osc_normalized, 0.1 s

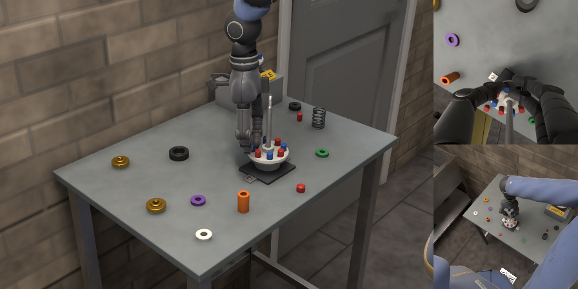R 602 77 74, -9 1 -100, 49 -87 -6, 10, tips 0 -14 175, 15 22 178, -15 15 175. Camera -57 929 686, 57 -65 -50, -75 -66 -1

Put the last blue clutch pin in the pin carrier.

[0.000, 0.000, 0.000, 0.000, 0.000, 0.000, 0.83, 0.000, 0.000, 0.000, 0.000, 0.000, 0.000, 0.000, 0.000, 0.000]
